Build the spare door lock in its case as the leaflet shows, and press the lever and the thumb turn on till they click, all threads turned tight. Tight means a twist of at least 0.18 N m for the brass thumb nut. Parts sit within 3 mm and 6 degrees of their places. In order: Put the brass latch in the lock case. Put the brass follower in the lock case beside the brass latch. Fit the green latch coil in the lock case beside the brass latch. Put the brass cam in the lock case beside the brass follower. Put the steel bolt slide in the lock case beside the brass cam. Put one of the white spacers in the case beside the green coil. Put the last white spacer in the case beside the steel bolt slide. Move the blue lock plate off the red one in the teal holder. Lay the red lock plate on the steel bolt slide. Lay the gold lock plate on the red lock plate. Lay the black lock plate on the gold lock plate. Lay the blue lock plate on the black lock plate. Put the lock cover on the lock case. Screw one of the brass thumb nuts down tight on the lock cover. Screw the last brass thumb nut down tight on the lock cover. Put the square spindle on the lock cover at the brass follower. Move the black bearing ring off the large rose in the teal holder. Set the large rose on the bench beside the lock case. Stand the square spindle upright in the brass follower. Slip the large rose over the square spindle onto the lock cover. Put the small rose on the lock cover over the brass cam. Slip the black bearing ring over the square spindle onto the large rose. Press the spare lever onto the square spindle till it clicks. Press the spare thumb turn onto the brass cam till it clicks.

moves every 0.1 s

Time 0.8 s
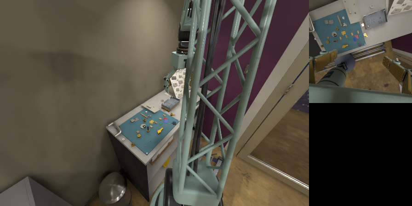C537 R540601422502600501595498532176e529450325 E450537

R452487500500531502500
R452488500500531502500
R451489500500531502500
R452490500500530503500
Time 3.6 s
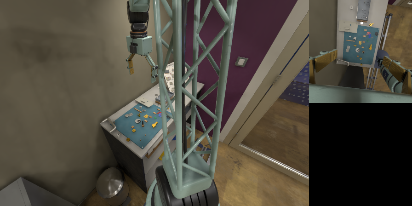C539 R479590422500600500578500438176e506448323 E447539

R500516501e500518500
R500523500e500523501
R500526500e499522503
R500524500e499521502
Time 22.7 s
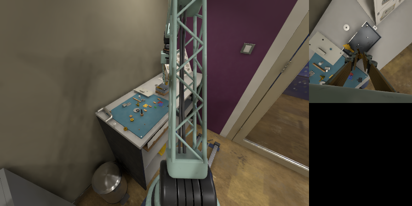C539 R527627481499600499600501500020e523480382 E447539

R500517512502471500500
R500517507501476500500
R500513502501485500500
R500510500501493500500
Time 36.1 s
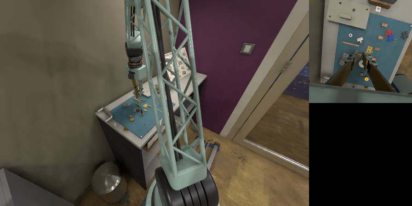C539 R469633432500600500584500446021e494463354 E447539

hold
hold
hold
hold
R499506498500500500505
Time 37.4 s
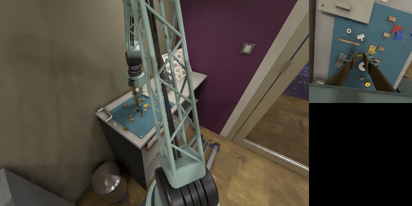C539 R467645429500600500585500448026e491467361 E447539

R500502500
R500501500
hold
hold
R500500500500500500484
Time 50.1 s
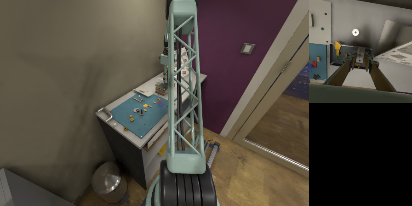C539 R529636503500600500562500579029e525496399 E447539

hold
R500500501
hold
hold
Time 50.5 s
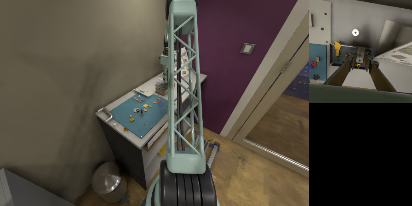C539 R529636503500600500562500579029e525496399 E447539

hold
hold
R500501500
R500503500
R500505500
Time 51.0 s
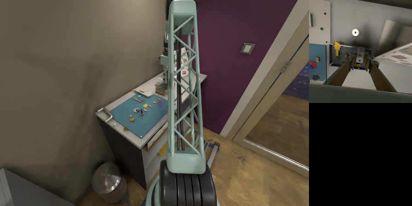C539 R529637503500600500562500579029e525497399 E447539

R500505500
R500505500
R500505500
R500505500
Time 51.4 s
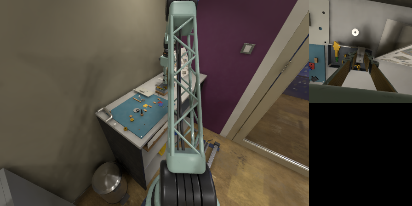C539 R529639503500600500562500579029e525497400 E447539

R500505500
R500506500
R500506500
R500505500
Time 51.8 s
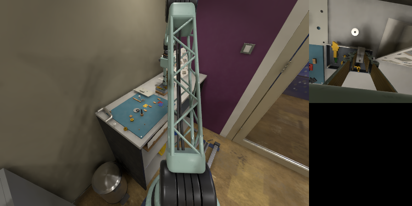C539 R529642503500600500562500579029e525499401 E447539

R500505500
R500504500
hold
hold
R500500500500500500510
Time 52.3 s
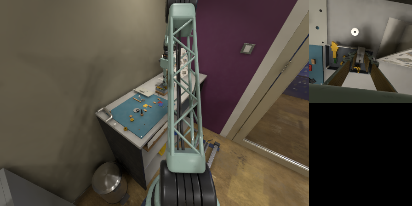C539 R529643503500600500562500579029e525499401 E447539

R500498500500500500503
R500491500
R500483500
R500474500
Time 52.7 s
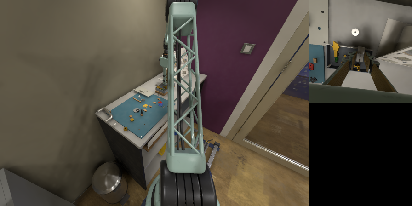C539 R529639503500600500562500579032e525498400 E447539

R498470499
R491473493
R482481486
R469488476
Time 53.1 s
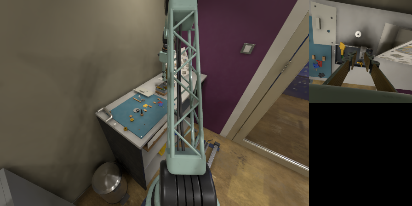C539 R525629500500600501562500579033e522491394 E447539

R458490467
R451493463
R450496462
R450499462
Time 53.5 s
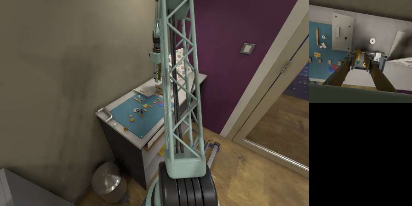C539 R505626486501600502562498579033e512481383 E447539

R450501462498499501500
R450504462
R450506463
R451509463
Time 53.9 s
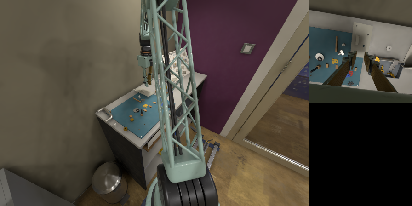C539 R483627469501600501561498579033e501474373 E447539

R454512465
R464516472
R474518480
R487518491
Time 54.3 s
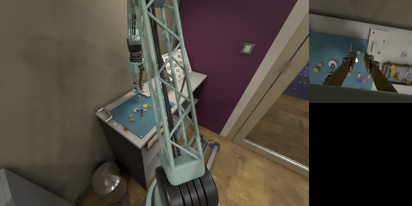C539 R467633457501600501561498579033e492473369 E447539

R496515497
R501510500
R501505501
R500502501
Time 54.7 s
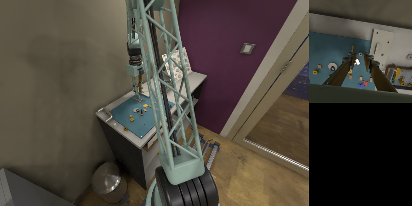C539 R466638456500600500561500579032e491475372 E447539

hold
hold
hold
hold
R500506500500500500493
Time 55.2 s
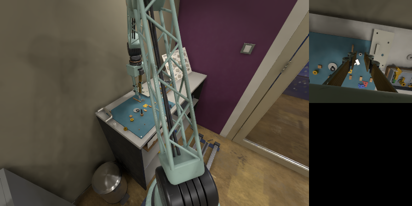C539 R466638456500600500561500579033e491475372 E447539

R500511500
R500513501
R500511500
R500509500
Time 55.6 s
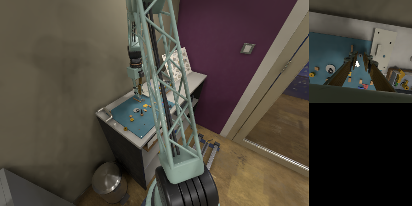C539 R466644456500600500561500579025e490477375 E447539

R500506500
R500503500
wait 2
R500500500
hold
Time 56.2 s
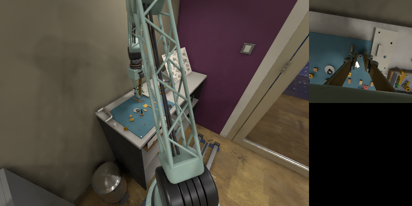C539 R466645456500600500561500579025e490478375 E447539

hold
R500500500500500500486
hold
hold
hold
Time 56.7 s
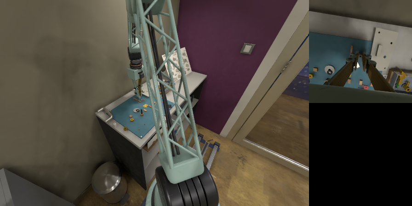C539 R466645456500600500561500579015e490478376 E447539

R500500500500500500495
hold
R500500500500500500495
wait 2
R500491500
R502481501
R512471503
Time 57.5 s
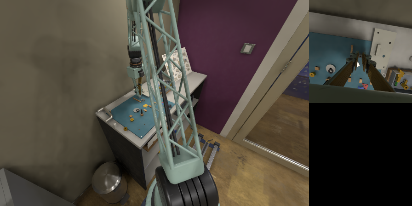C539 R466642456500600500561500579014e491476373 E447539

R524467506
R540467511
R552472515
R559480517
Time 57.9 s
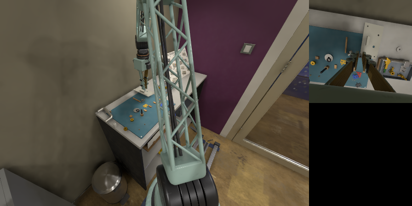C539 R482627461499600500561501579014e501471369 E447539

R563485517
R563492517500501498500
R562496517
R553503515
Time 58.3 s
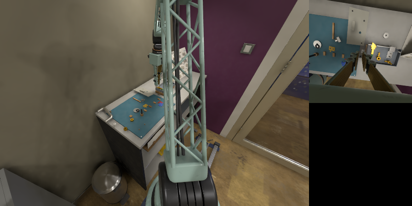C539 R509622468498600499562502579014e515471371 E447539

R541509512
R523513507
R509513502
R502510500
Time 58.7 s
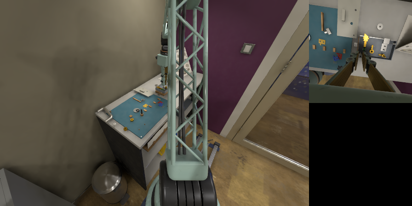C539 R521627471499600499562501579014e521474375 E447539

R500507500
hold
hold
hold
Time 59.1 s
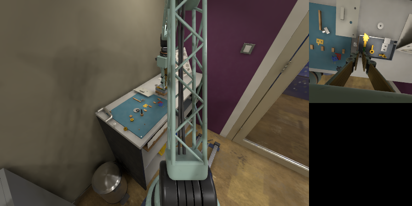C539 R521628471500600500562500579014e520474376 E447539

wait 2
R500501499
R500503499
R500504499
R500505500
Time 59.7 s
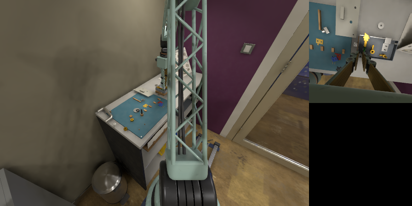C539 R521630471500600500562500579014e520475376 E447539

R500505500
R500506500501500501500
R500505500
R500505500
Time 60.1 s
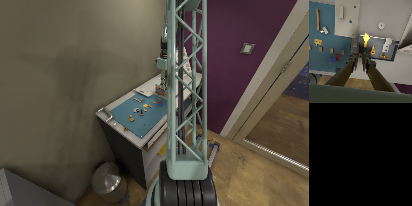C539 R521632471499600501562500579014e520475377 E447539

R500506500
R500506500
R500505500
R500505500
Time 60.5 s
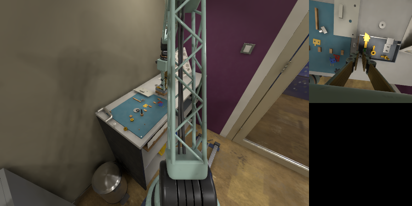C539 R521634471499600501562500579014e520476378 E447539

R500506500
R500506500
R500506500
R500506500
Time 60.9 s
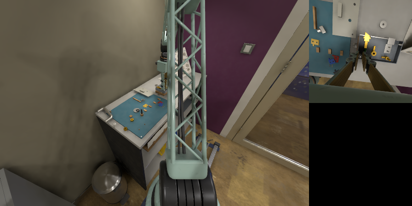C539 R521637471499600501562500579014e520477379 E447539

R500505500
hold
hold
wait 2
R500500500500500500510
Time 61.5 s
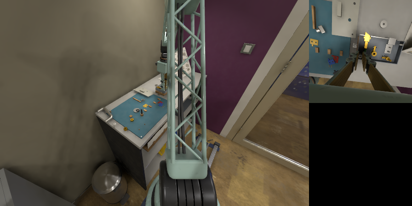C539 R521638471499600501562500579014e520478380 E447539

R500499500500500500507
R500492500
R498485498
R490481489500501500500
